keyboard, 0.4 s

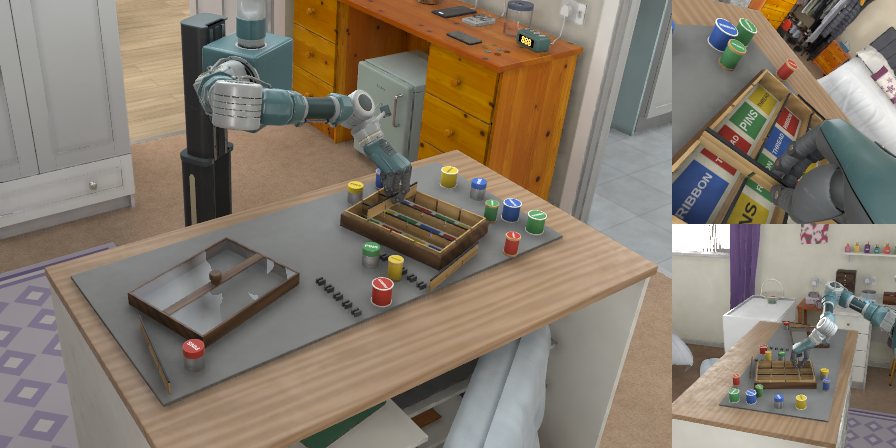R 173 895 1605, 4 99 -9, 80 -9 -59, 0, tips 14 39 124, 23 53 125, 6 52 125, -10 43 56, -22 42 51. Base. Camera 1913, 2 52 85, 100 -4 0

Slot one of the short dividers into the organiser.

> d1 f5 w1 e1
